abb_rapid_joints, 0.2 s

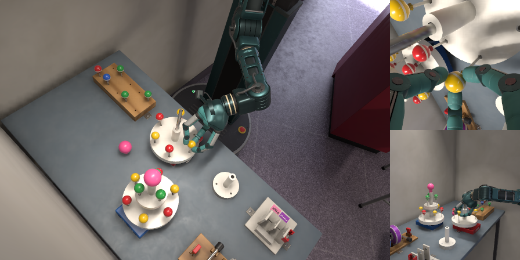R joints -43 9 90 -68 -83 -73, 511 171 127, 61 -6 -79, -45 79 -41, 22, tips 0 -19 152, 17 10 152, -17 10 152. Torso joints 772. Camera 872 328 913, -45 -20 -87, -64 75 15
MoveAbsJ [-43.0,9.2,89.7,-68.3,-83.2,-73.1], vmax, fine, tool0;
g_MoveTo 21.6;
Set_thumb [0.0,-18.5,152.2];
Set_index [16.6,9.6,152.2];
Set_middle [-16.9,9.8,152.2];
Set_torso [772.2];

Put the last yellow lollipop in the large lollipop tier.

MoveAbsJ [-43.0,9.2,88.3,-68.4,-82.7,-71.7], vmax, fine, tool0;
g_MoveTo 6.6;
Set_thumb [0.0,-13.3,150.1];
Set_index [9.4,4.5,148.4];
Set_middle [-9.8,5.7,149.1];
